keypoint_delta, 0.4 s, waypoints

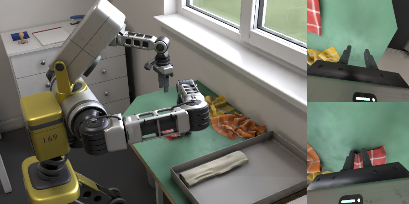R 89 857 1213, 0 100 0, -92 0 -39, 22. L 8 783 1472, 0 100 0, -43 0 90, 40. Base. Camera 875, -3 50 86, 100 5 0

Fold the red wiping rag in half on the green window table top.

R499487495507500497495500503 L500500500 B500500500
